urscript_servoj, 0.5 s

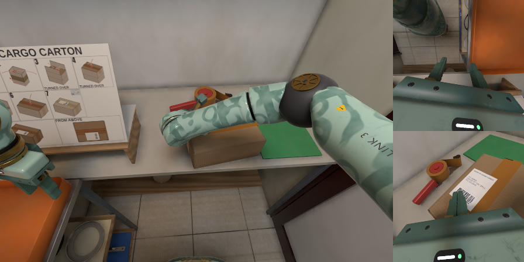R joints 89 -4 -120 77 74 -108 -20, 573 -29 133, 74 -39 -55, -46 -89 1, 0. L joints 44 84 -45 135 128 -119 80, 278 359 191, -16 4 -99, 17 98 1, 55. Torso joints 377. Base. Head 0 50. Camera 130 1 589, 64 0 -77, 0 -100 0
servoj([1.5618, -0.0742, -2.0918, 1.3518, 1.2866, -1.8825, -0.3500]) # right
rq_move(255) # right
servoj([0.7603, 1.4656, -0.7887, 2.3584, 2.2339, -2.0779, 1.3944]) # left
rq_move(128) # left
set_torso([0.377])
set_base([0.000, 0.000, 0.0000])
set_head([-0.0011, 0.8791])

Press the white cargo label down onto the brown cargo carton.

servoj([1.7883, 0.0875, -2.0694, 1.9104, 1.4633, -2.0994, -0.1224]) # right
rq_move(68) # right
servoj([0.7583, 1.4641, -0.7901, 2.3573, 2.2299, -2.0761, 1.3932]) # left
set_torso([0.378])
set_base([0.000, 0.000, -0.0001])
